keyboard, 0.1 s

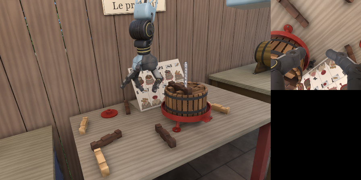R 34 291 810, 3 99 11, -91 -2 42, 43, tips 0 -34 176, 30 124 157, 0 32 178, -30 124 157. Camera 525, -3 34 94, 100 9 0

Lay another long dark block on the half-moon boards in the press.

> a18 f13 s7 k3 e4 j2
